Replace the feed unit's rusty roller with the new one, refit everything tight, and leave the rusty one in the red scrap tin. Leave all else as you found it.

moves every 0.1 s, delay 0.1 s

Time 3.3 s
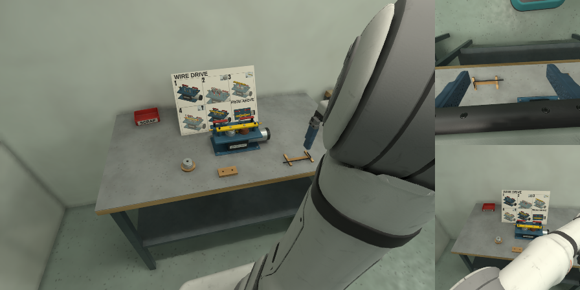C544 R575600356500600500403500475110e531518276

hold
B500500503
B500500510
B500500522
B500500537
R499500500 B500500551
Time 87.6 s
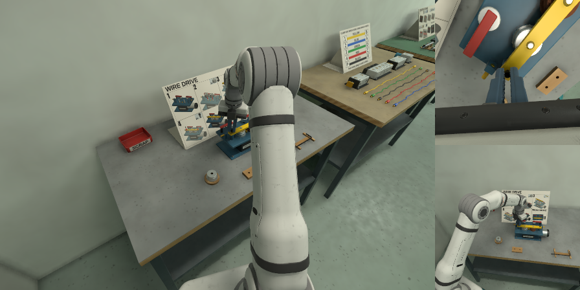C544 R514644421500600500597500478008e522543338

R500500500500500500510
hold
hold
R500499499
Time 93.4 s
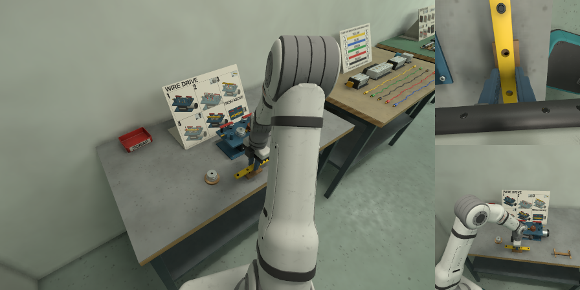C544 R536669391500600500557500418021e533537331

R500511500
R500510500
R500506500
hold
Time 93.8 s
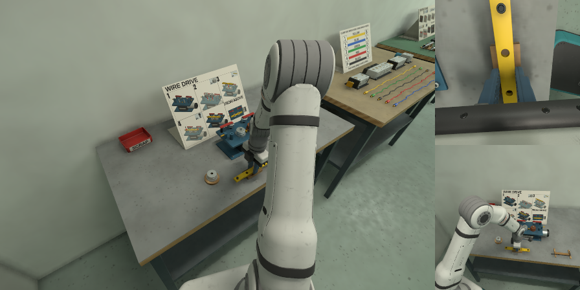C544 R536672391500600500557500418021e533539333

hold
R500500500
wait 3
R500500500500500500514
R500500500500500500513
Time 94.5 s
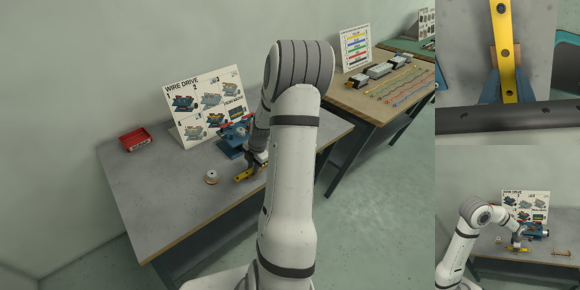C544 R536672391500600500557500418022e533539333

hold
hold
R500498500
R500494500
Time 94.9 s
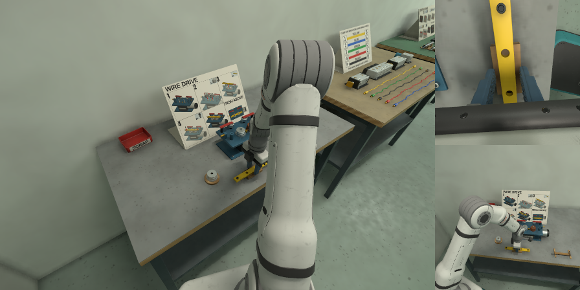C544 R536672391500600500557500418034e533539333

R500490500
R500488499
R500486501500500500519
R500483506500503500500
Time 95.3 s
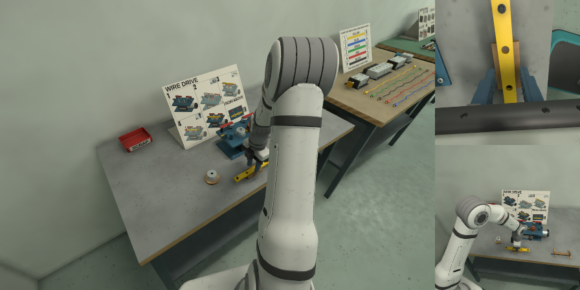C544 R536668391500600501557500418034e533537330

R501478515500507500500
R501473527500513500500
R501469537500519500500
R502466543500522500500
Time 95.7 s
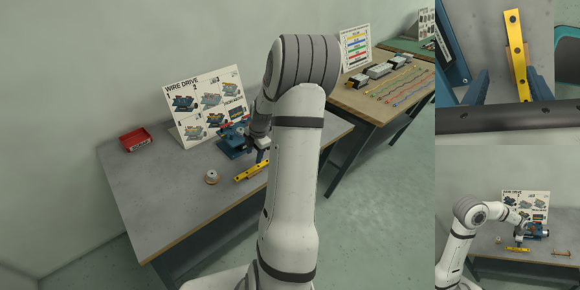C544 R536656401500600501541500409053e532537330

R502464545500522500500
R502464546500523500500
R502467547500523500500
R502470548500522501500
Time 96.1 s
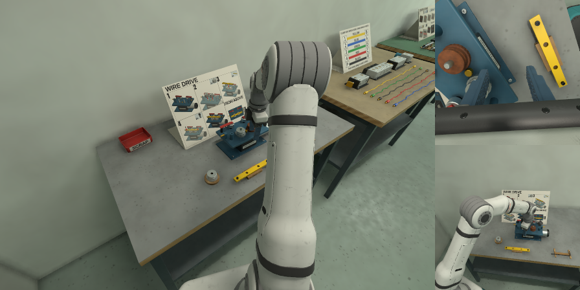C544 R537641421500600500508500400053e532542336

R502476545500520501500
R502487536500516500500
R501499525501511500500
R500509513501506500500
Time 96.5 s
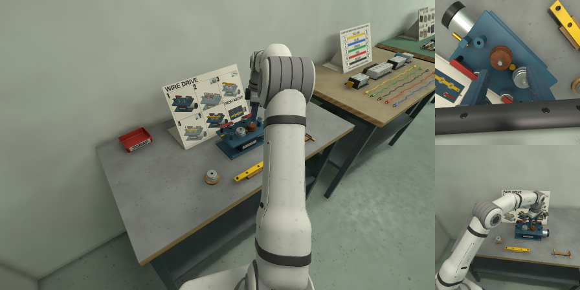C544 R538635437500600500484500401053e533552346

R500512504
R500508500
hold
hold
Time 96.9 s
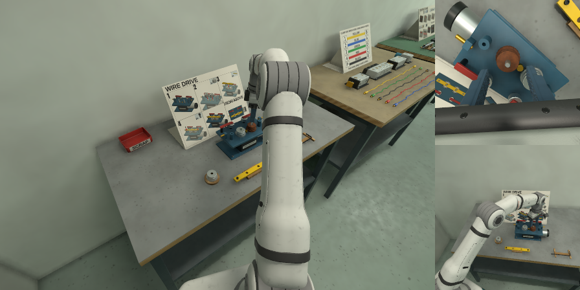C544 R538639438500600500483500402053e533553348

hold
R500502500501500505500
R500505500502500511500
R500509500503499518500
R499511500504499523500
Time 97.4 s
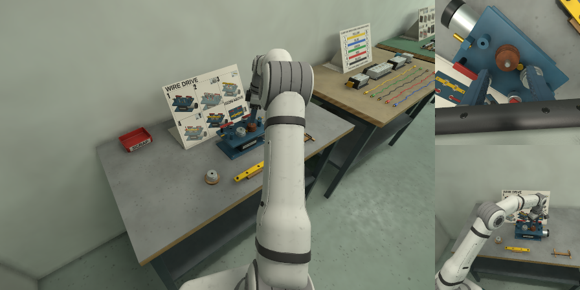C544 R537641438485599503483500401053e537554348

R499511500505500526500
R499510500505500527500
R499512500504500522500
R500514501503500516500
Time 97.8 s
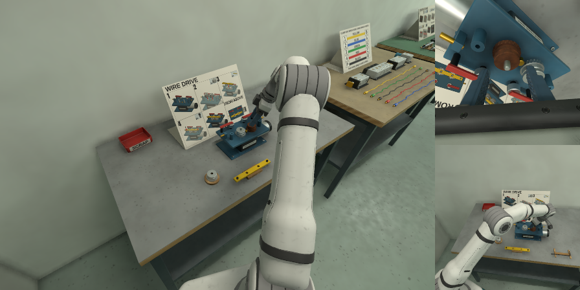C544 R537645438454589508483500401053e546557349

R500514500502500509500
R500513499501500503460
R499508500500500500460
R499503500500500500460
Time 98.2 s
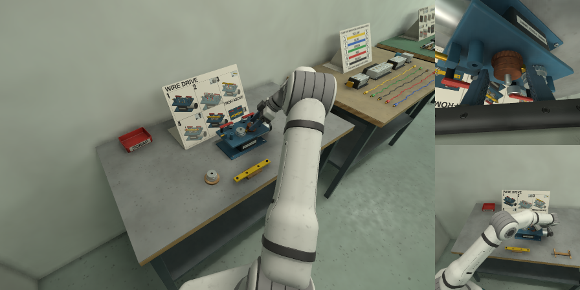C544 R537651438445583510483500401053e549560351

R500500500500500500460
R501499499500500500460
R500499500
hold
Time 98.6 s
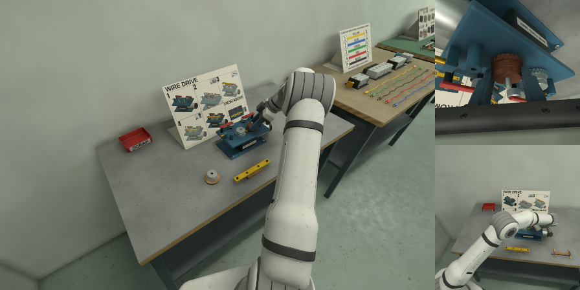C544 R537651438445583510483500401038e549560351

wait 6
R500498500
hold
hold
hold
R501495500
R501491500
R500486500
